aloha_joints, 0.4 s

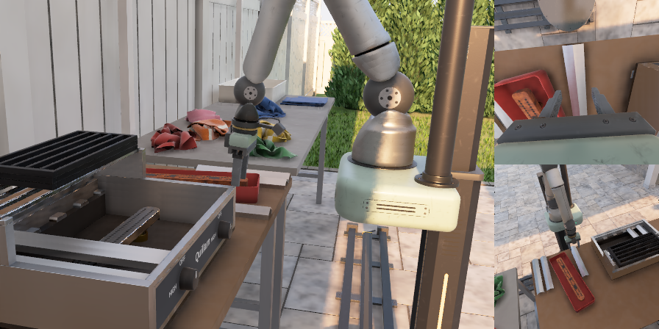R joints -1 25 4 139 -12 11 18, 388 26 71, 9 0 -100, 2 100 0, 58. Torso joints 574. Camera 111 1259 441, 20 -95 -26, -98 -21 3
[-0.014, 0.430, 0.075, 2.429, -0.215, 0.198, 0.309, 0.52, 0.574]

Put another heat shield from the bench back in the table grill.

[-0.003, 0.514, 0.076, 2.326, -0.218, 0.218, 0.293, 0.52, 0.574]
